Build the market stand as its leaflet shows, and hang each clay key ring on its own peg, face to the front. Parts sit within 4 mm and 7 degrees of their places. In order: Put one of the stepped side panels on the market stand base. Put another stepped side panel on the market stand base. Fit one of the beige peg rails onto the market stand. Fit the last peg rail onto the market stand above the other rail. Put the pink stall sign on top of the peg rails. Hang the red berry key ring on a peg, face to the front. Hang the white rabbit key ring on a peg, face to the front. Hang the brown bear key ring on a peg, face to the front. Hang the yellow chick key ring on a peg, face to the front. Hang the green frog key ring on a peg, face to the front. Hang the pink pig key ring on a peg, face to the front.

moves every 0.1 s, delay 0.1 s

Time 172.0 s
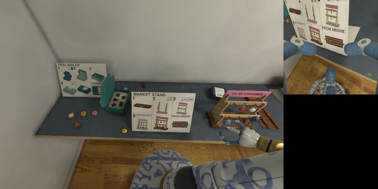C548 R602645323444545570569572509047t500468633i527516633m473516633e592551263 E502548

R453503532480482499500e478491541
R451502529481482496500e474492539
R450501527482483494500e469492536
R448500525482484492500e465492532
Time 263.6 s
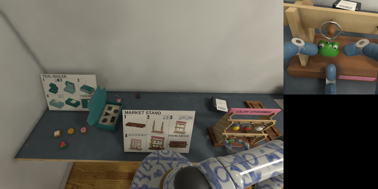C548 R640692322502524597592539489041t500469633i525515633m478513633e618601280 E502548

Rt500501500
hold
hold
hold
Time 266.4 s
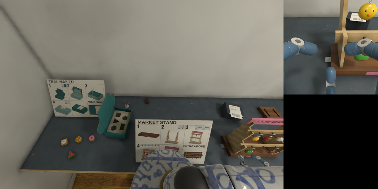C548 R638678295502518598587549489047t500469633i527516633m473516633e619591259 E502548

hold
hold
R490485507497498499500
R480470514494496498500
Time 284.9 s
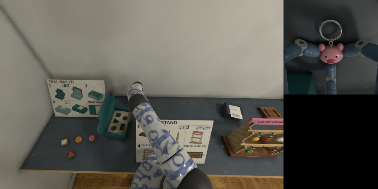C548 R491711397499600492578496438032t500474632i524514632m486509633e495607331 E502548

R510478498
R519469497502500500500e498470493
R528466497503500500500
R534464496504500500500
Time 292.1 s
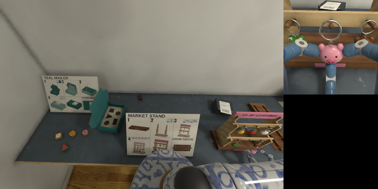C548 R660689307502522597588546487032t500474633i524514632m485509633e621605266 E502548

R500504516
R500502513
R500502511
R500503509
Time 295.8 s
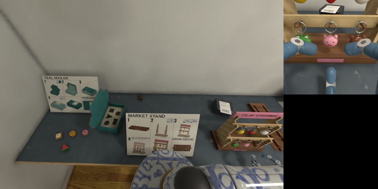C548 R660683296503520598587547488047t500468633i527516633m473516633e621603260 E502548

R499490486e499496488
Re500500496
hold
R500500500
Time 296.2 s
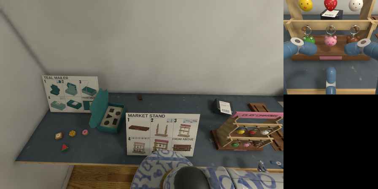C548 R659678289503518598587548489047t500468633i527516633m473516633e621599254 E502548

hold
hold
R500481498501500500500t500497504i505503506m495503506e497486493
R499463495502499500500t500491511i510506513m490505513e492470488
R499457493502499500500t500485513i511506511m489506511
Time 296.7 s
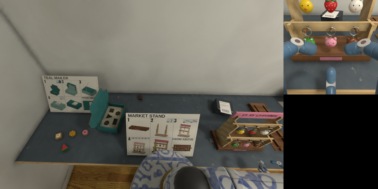C548 R659675289503517598587549489049t500468634i528516634m472517634e620596253 E502548

R499458494502500501500t500485509i512507508m488507508
R499464495502500501500e489474492
R499472496e490480488
R500484497501499500500m498501500e494489492
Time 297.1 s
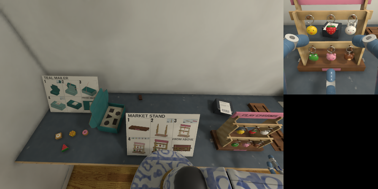C548 R659657286503515599586549490081t500451647i542524646m458524646e615582250 E502548

hold
hold
R500500500
hold
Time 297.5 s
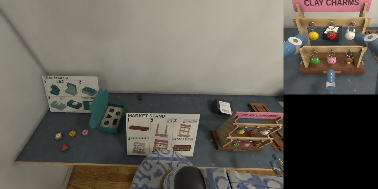C548 R659653285502514599586550491085t500450646i543525647m456525647e614580248 E502548

hold
hold
hold
hold
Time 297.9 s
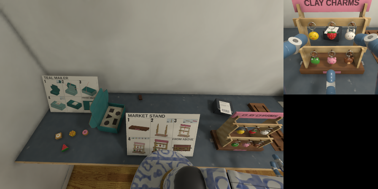C548 R659653285502514599586550491085t500450646i543525647m456525646e614580248 E502548

hold
hold
hold
hold
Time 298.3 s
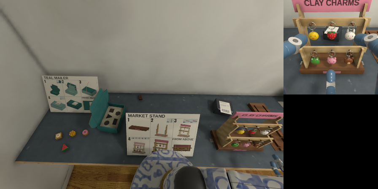C548 R659653285502514599586550491085t500450646i543525647m456525646e614580248 E502548

done
